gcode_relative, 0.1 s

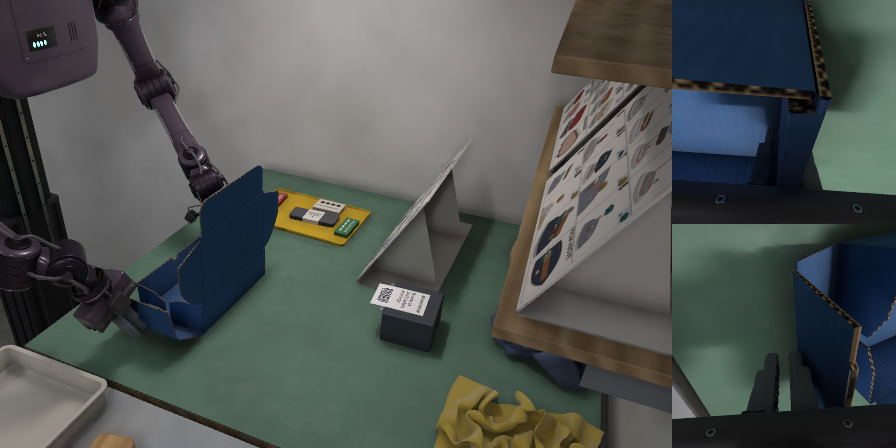R 412 -200 61, 27 37 -89, 3 92 39, 9. L 448 145 24, 44 -2 -90, 4 100 0, 9. Base. Camera 1091 -860 823, -32 80 -50, 92 39 4

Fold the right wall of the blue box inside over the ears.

T1 G91 G1 X0.2 Y11.5 Z9.2 A-1.0 B-0.2 C-0.1 S35.7
T2 G91 G1 X0.0 Y0.0 Z0.0 A0.0 B0.0 C0.0 S0.0
